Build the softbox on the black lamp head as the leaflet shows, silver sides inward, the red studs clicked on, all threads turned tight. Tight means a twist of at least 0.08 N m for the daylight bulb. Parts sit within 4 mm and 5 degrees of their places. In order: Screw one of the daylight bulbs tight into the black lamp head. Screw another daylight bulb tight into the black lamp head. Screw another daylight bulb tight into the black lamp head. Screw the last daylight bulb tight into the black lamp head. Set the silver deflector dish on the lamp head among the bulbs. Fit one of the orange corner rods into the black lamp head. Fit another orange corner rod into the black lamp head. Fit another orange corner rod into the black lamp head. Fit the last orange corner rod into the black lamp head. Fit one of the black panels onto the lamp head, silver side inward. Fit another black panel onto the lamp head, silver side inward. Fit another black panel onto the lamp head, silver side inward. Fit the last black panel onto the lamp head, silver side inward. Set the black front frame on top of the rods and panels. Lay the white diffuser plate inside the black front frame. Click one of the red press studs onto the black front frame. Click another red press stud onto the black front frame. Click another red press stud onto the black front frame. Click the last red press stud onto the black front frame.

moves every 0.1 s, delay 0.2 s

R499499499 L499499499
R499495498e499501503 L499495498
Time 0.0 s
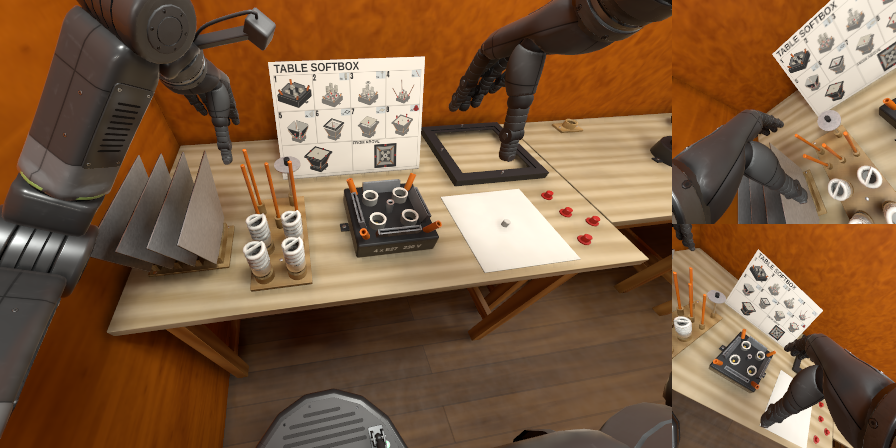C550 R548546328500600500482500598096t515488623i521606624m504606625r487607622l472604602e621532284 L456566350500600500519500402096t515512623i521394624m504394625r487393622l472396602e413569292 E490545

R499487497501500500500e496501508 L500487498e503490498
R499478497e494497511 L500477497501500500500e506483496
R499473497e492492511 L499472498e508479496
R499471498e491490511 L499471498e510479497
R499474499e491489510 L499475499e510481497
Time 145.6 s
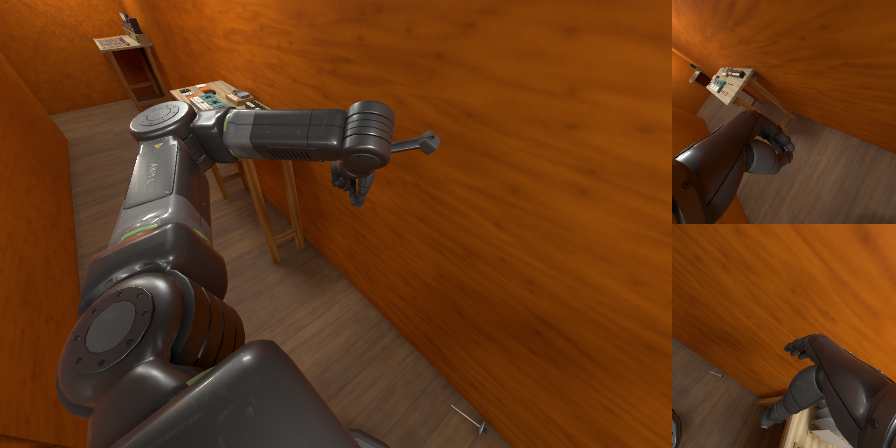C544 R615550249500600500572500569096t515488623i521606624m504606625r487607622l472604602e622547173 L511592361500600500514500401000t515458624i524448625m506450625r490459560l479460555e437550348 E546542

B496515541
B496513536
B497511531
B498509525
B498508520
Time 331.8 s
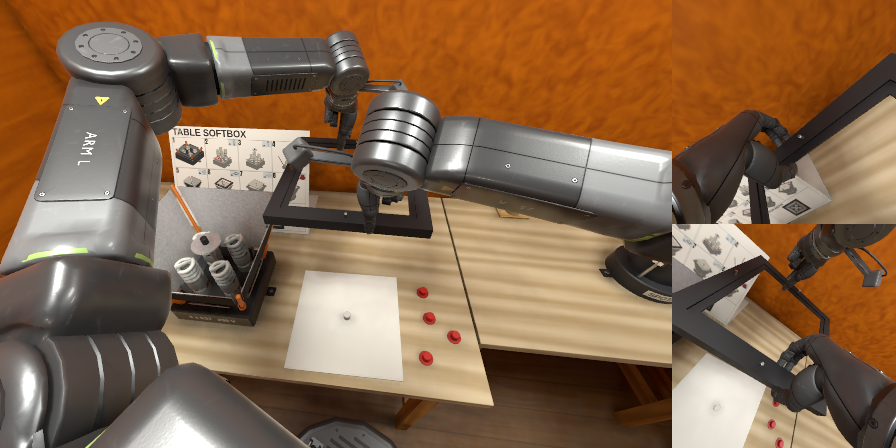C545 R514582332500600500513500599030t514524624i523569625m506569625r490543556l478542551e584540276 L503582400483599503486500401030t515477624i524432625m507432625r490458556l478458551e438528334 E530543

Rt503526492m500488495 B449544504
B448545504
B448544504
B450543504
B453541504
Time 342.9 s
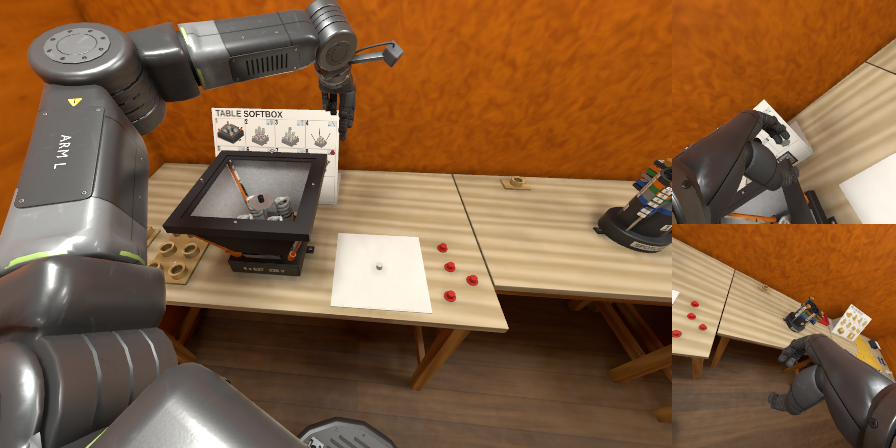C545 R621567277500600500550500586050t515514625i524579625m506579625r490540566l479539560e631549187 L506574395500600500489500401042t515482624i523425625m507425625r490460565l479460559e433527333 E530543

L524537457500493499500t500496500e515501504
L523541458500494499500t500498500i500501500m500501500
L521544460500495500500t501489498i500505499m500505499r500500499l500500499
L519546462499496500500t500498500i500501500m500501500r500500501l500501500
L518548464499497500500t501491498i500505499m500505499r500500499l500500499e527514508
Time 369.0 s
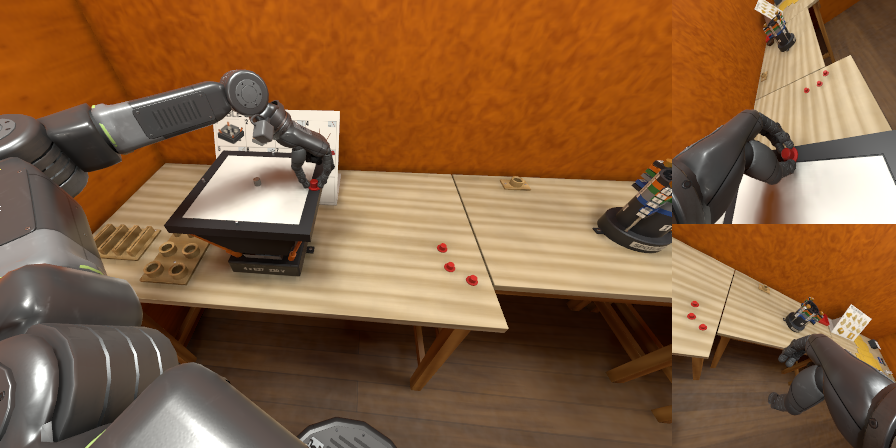C545 R621567278500600500550500586050t515514625i524579625m506579625r490540566l479539560e631549187 L487590371500600500404500472019t514474625i524440626m506440624r490457556l478458551e401546321 E530543

L500499500i500497500m500495501r500500504l500500504
Lm500501500r500500504l500501502
Li500503500m500504500r500500502l500500502
Li500502500r500500502
L500498500
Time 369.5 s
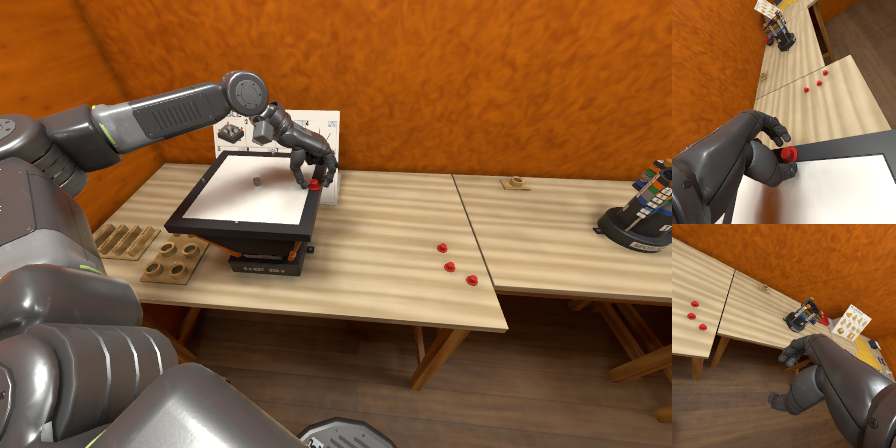C545 R621567278500600500550500586050t515514625i524579625m506579625r490540566l479539560e631549187 L487590371500600500404500472031t515476625i524430625m506430625r490459564l478460557e401546321 E530543

Lr500501501l500500501
Lr500501501
hold
Lr500501501l501500501
hold
L500494499t500501500i500498500m500498500r500500501l501501501
L500486499
L502480500500496500500
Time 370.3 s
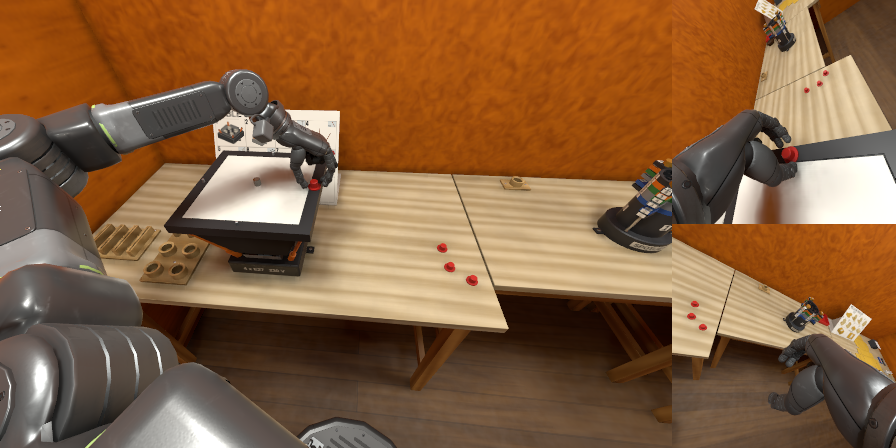C545 R621567278500600500550500586050t515514625i524579625m506579625r490540566l479539560e631549187 L487589371500600500404500472030t515476625i524431625m506430625r490460566l479461560e401546321 E530543

L505480500500488500500t500501500
L516484501500479500500
L533489502500471500500e521480512
L549497504500470501500e534473519
L560503505500473500500
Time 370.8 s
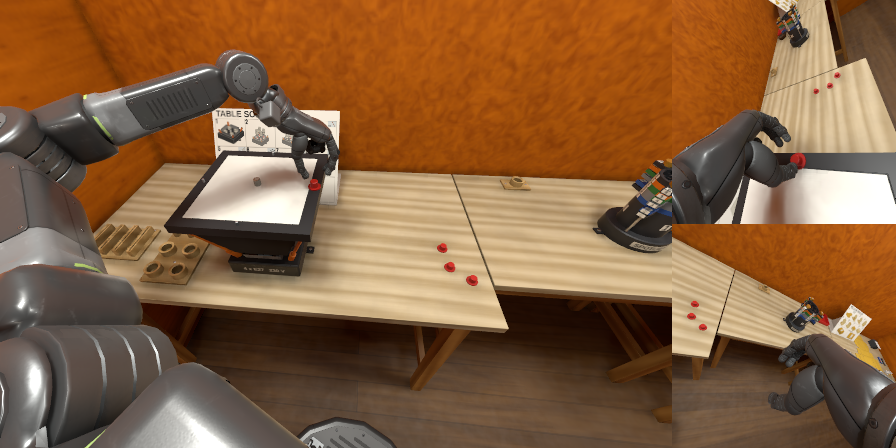C545 R621567278500600500550500586050t515514625i524579625m506579625r490540566l479539560e631549187 L491582371500600500412500453033t515477625i524429625m506429625r490460566l479461560e405542323 E530543

L564510504500478500500
L565516502500482500500
L563521500500485500500e564489520
L561525498500487499500e565495516
L559527498501488499500e565501512
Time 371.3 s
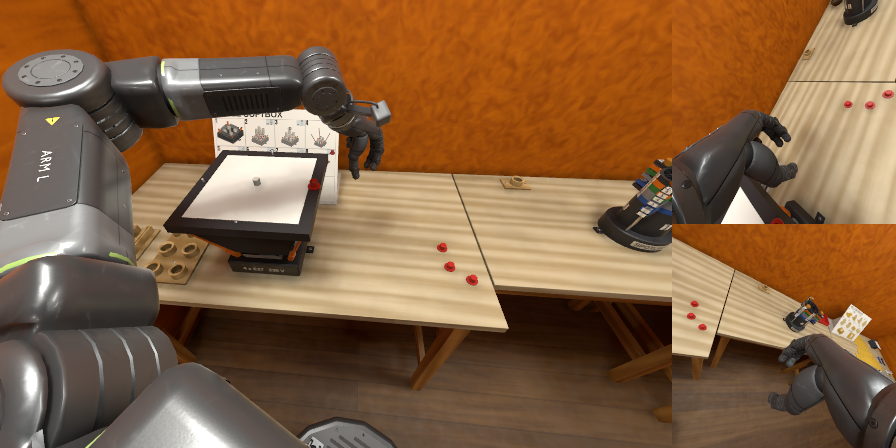C545 R621566277500600500550500586050t515514625i524579625m506579625r490540566l479539560e631549187 L521586373499600500437499422033t515477625i524429625m506429625r490460566l479461560e432531335 E530543

L558530497501489499500e566506508
L556532497500489499500e567512504
L555535497500487499500e568516499
L552539498500485500500
L548542498501483500500
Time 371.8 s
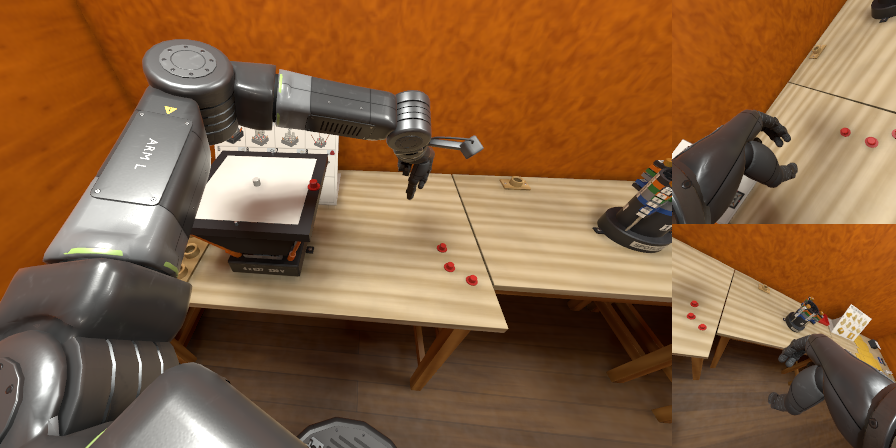C545 R621567277500600500550500586050t515514625i524579625m506579625r490540566l479539560e631549187 L553603372500600500456500410033t515477625i524429625m506429625r490460566l479461560e466535338 E530543

L542547498501483500500
L534552499500484499500
L524552500500487499500e544540482
L513548500500490500500e532535483
L506537500501494500500e521527487
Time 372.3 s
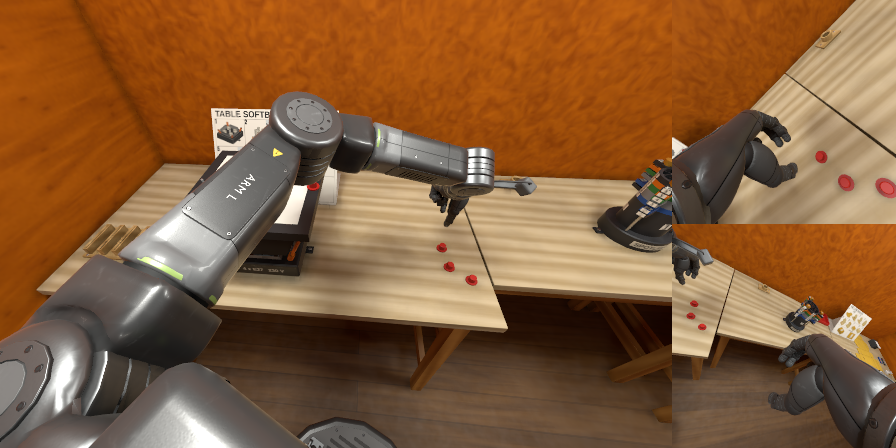C545 R621567277500600500550500586050t515514625i524579625m506579625r490540566l479539560e630549187 L573626371500600499481499402033t515477625i524429625m506429625r490460566l479461560e494553331 E530543

L501526500
L499515500500499499500
hold
L498501500500499500500
hold
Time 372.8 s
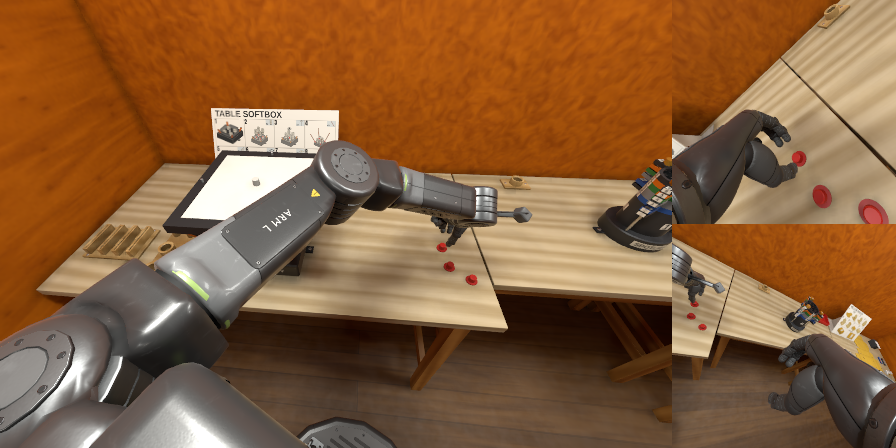C545 R621566277500600500550500586050t515514625i524579625m506579625r490540566l479539560e630549187 L575639371500600500487500401033t515477625i524429625m506429625r490460566l479461560e500561328 E530543

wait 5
L498498500
hold
hold
L498499499
hold
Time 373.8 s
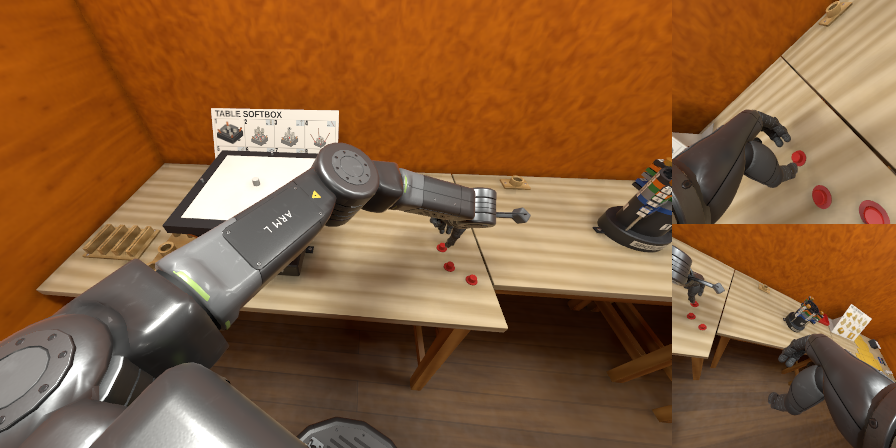C545 R621567277500600500550500586050t515514625i524579625m506579625r490540566l479539560e630549187 L575639371500600500487500401033t515477625i524429625m506429625r490460566l479461560e500561328 E530543

hold
L498505500
L497511500
L497516499
L498516500
L499514499
L499509499e500513498
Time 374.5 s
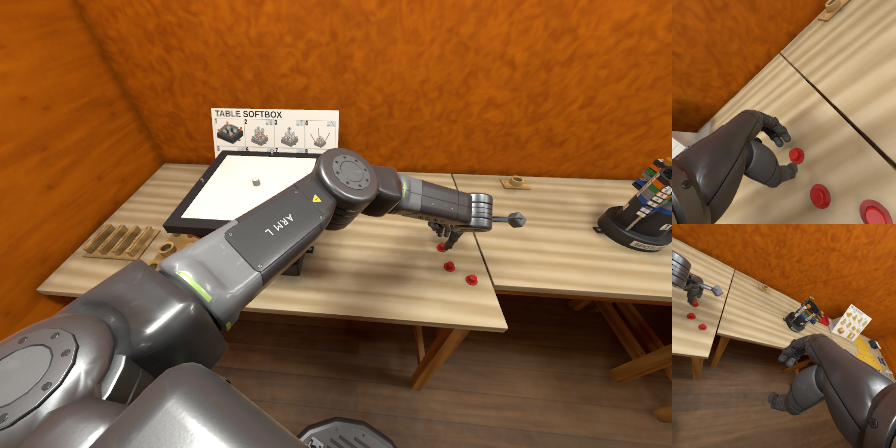C545 R621567277500600500550500586050t515514625i524579625m506579625r490540566l479539560e630549187 L574645371500600500487500401033t515477625i524429625m506429625r490460566l479461560e500565327 E530543

L499504499
hold
hold
hold
hold
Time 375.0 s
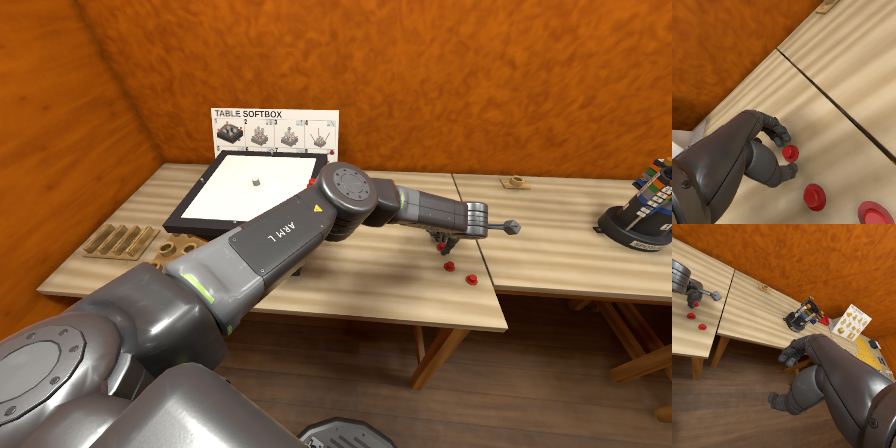C545 R621566277500600500550500586050t515514625i524579625m506579625r490540566l479539560e630549187 L574647371500600500487500401033t515477625i524429625m506429625r490460566l479461560e500568327 E530543

hold
Lt500494500i500504500m500505500
hold
Li500504500
Lt500495500i500504500m500505500
Lt500496500i500504500m500505500
Lt500496500i500504500
Lt500495500i500505500m500505500
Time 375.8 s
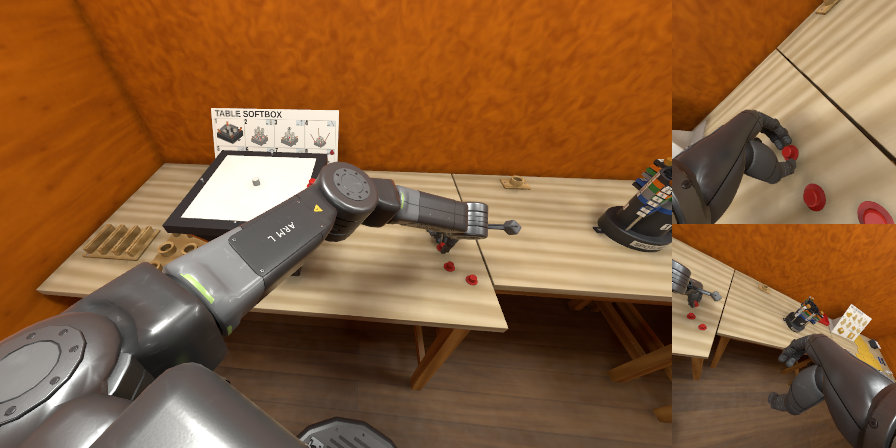C545 R621566277500600500550500586050t515514625i524579625m506579625r490540566l479539560e630549187 L574647371500600500487500401017t515469625i524436625m506437625r490460566l479461560e500568327 E530543

Lt500495500i500505500m500505500
Lt500495500i500505500m500505500
Lt500497499i500501500m500501500
Lt501491497i499503499m500502498r500500498l500499498
Lt501485495i499505498m500505497r500500497l500500497
Lt501485495i499506498m500506497l501500497
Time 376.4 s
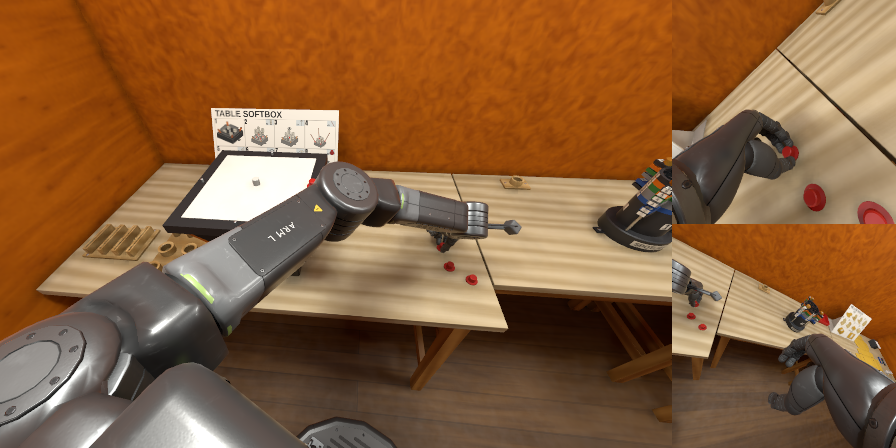C545 R621566277500600500550500586050t515514625i524579625m506579625r490540566l479539560e630549187 L574647371500600500487500401011t515466625i524439626m506440626r490460566l479461560e500568327 E530543

Lt501485495i499508497m500507497r500500497l501500497
L499498500r500500497
L499496500l500500498
L499491500t502486495r500500497l500500498
L499485499
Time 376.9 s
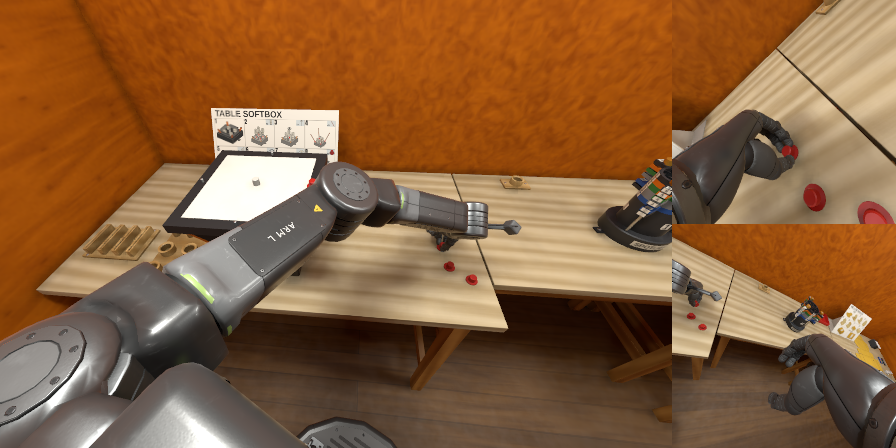C545 R621566277500600500550500586050t515514625i524579625m506579625r490540566l479539560e630549187 L574647371500600500487500401009t515464624i524440625m506440625r491460561l479461555e500568327 E530543

L496472500r500500497l500499498
L493456502
L486444504e480462514
L478439506r499499498l500499498e473458515
L469439508e465458515
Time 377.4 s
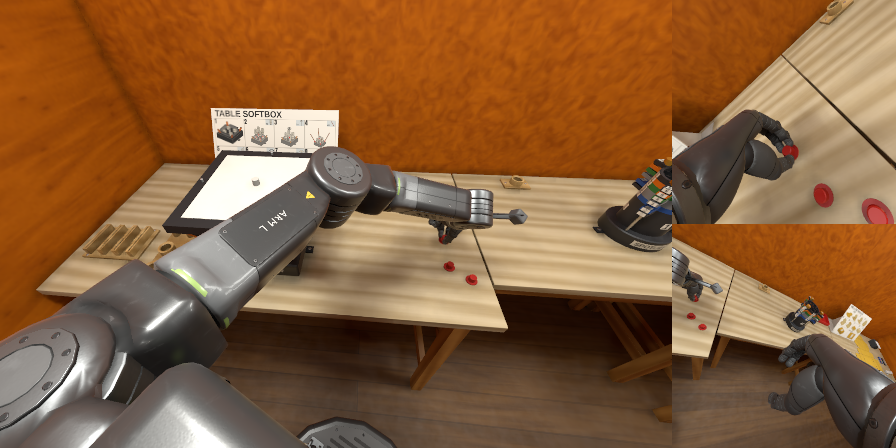C545 R621566277500600500550500586050t515514625i524579625m506579625r490540566l479539560e630549187 L573634372500600500487500401009t515464624i525439625m506441625r491460558l479460553e494558331 E530543

L463441510e460463514
Re500501500 L458446512r500498499l500499499e456466511
L455449513e453469508
L452450514e452471505
L450453513
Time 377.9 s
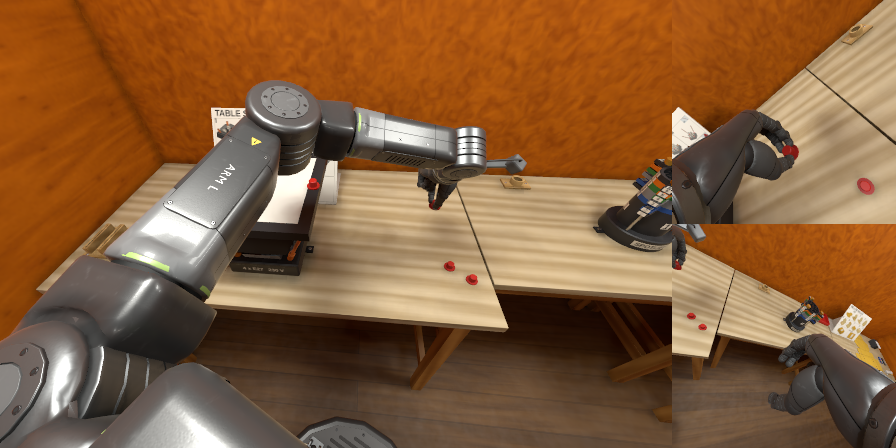C545 R621567277500600500550500586050t515514625i524579625m506579625r490540566l479539560e631549187 L555603377500600500487500401009t515464624i525439625m506441625r490458556l478458551e474539337 E530543

L448454514
L448455515
L448457515e454484494
L447458516
L445460516
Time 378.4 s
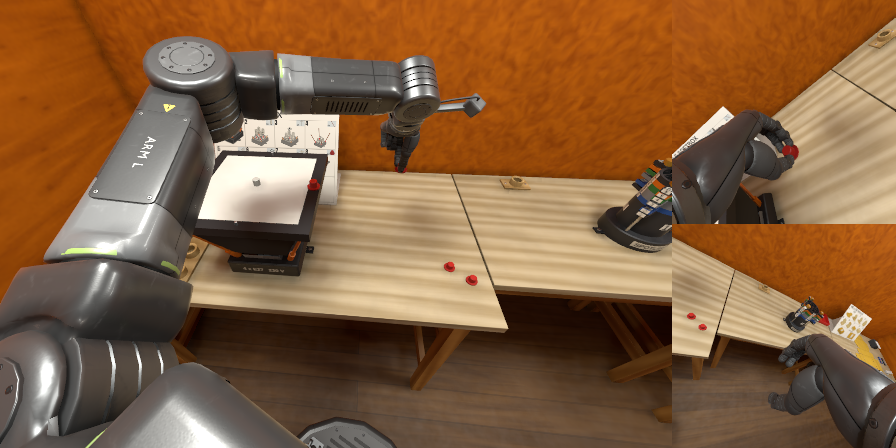C545 R621567277500600500550500586050t515514625i524579625m506579625r490540566l479539560e631549187 L532583384500600500487500401009t515464624i525439625m506441625r490458556l478458551e450529337 E530543

L444462516
L442465516e459496488
L440469517t503487496i498509497r500499500e460498487
L438476518e462502487
L436483519
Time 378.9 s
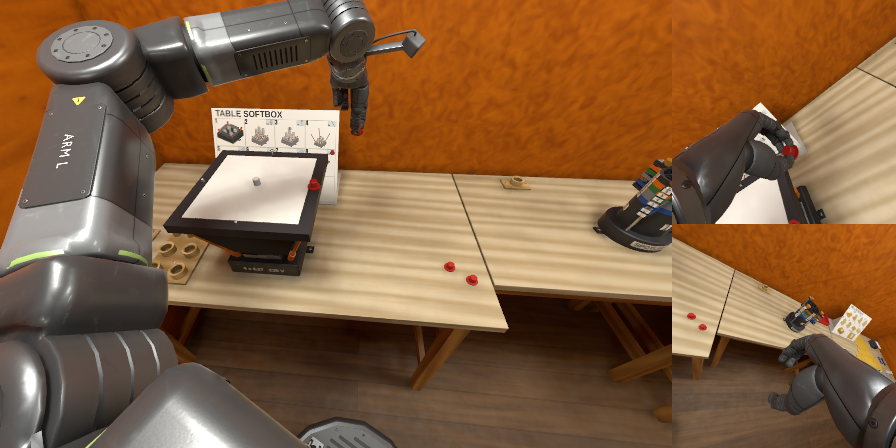C545 R621566277500600500550500586050t515514625i524579625m506579625r490540566l479539560e631549187 L502563393500600500487500401009t515464624i525439625m506441625r490457556l478458551e429526332 E530543

L435492520
L435499520
L438510519
L442522517e471518487
L454532513
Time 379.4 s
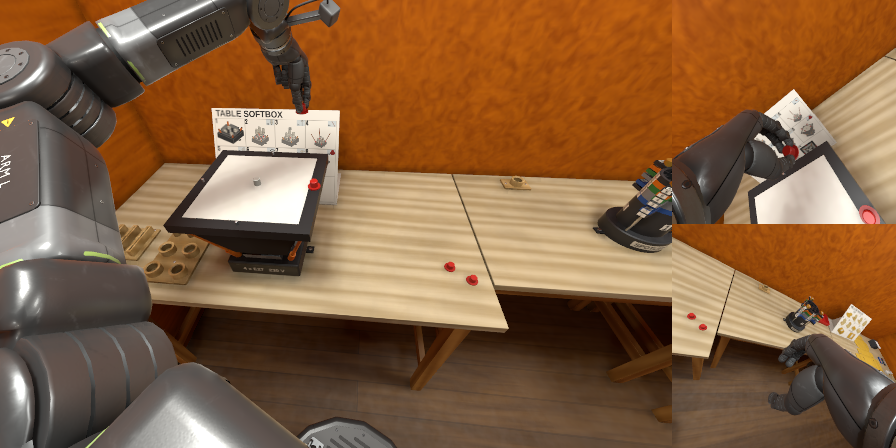C545 R621566277500600500550500586050t515514625i524579625m506579625r490540566l479539560e631549187 L473559402500600500487500401009t516464624i525439625m506441625r490457556l478458551e412533326 E530543

L470537509
L485535504
L495527501
L500515500
hold
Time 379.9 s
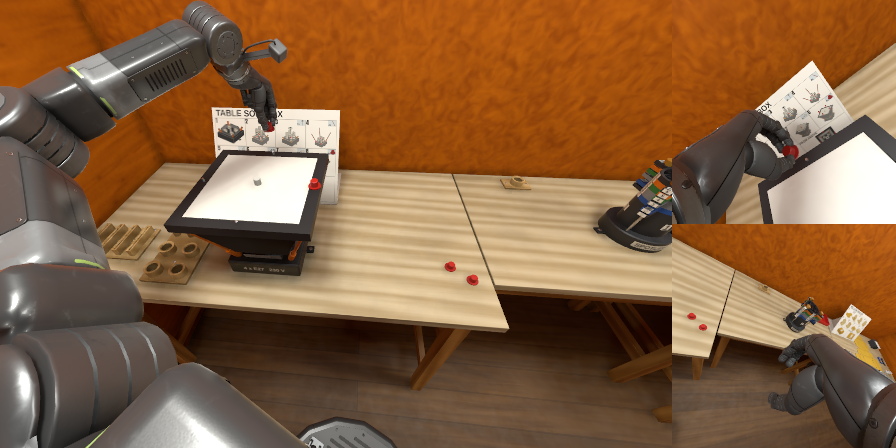C545 R621566277500600500550500586050t515514625i524579625m506579625r490540566l479539560e631549187 L456575407500600500487500401009t516464624i525439625m506441625r490457556l478458551e404541322 E530543

L501500499
L500499499
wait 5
L502499499
hold
L502499499
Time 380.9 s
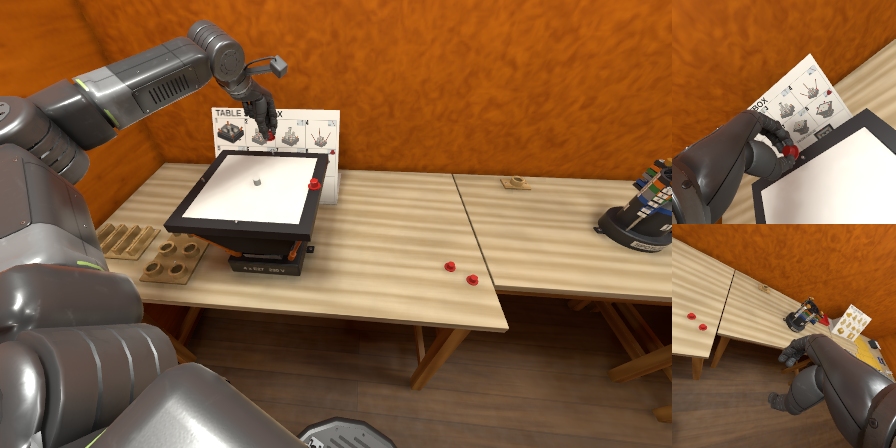C545 R621566277500600500550500586050t515514625i524579625m506579625r490540566l479539560e631549187 L456578407500600500487500401009t516464624i525439625m506441625r490457556l478458551e404542322 E530543

hold
hold
hold
L500507498
L500515498
L500520498
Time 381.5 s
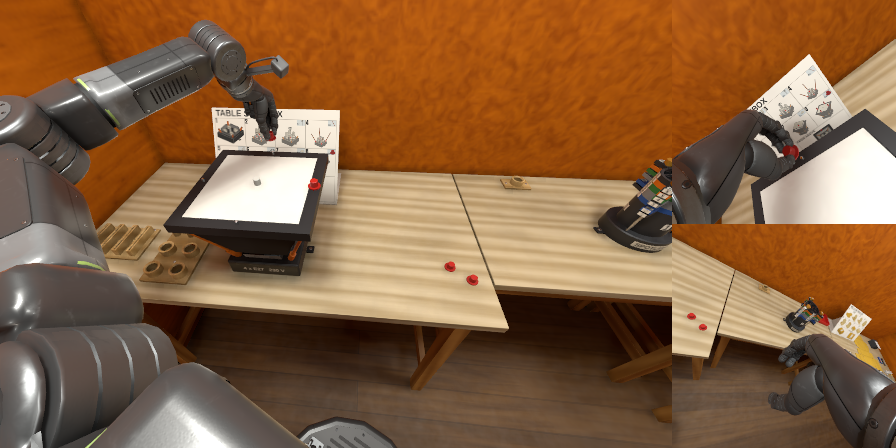C545 R621566277500600500550500586050t515514625i524579625m506579625r490540566l479539560e631549187 L457579407500600500487500401009t516464624i525439625m506441625r490457556l478458551e403542322 E530543

L500518499
L500514499
L500510499
L500508499
L500506499
